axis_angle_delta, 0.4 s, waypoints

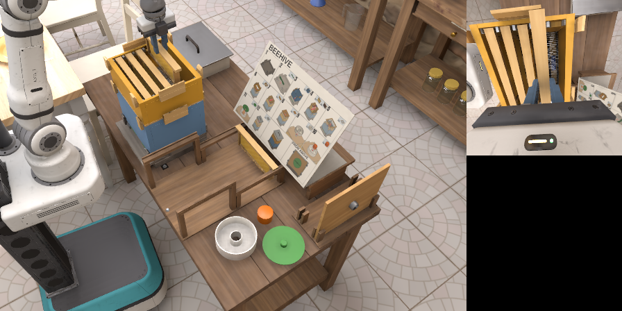R 485 161 399, 0 1 -100, 99 14 0, 21. Base. Camera 226 -966 1288, 25 56 -79, 91 -42 0

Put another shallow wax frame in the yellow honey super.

position: 0.0 0.2 -4.6; rotation: 1.00 0.07 -0.01 2.3; gripper: 1.0
base: 0.0 0.0 0.0
